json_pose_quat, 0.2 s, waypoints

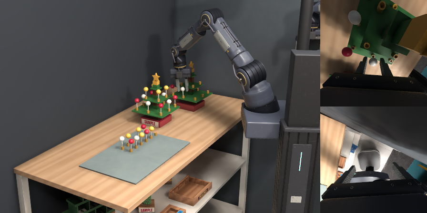R 358 -118 360, 0 0 -100, 0 -100 0, 110. L 397 530 128, -1 -12 -99, -22 -97 12, 37. Base. Camera -2098 464 962, 93 7 -35, 8 -100 0
{"right": {"position": [0.358, -0.118, 0.360], "rotation": [0.000, 1.000, 0.000, -0.001], "gripper": 0.110}, "left": {"position": [0.397, 0.530, 0.128], "rotation": [0.062, 0.992, -0.109, 0.003], "gripper": 0.037}, "base": [0.000, 0.000, 0.000]}

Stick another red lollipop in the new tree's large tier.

{"right": {"position": [0.358, -0.119, 0.360]}, "left": {"position": [0.394, 0.531, 0.146], "rotation": [0.060, 0.992, -0.110, 0.006]}}
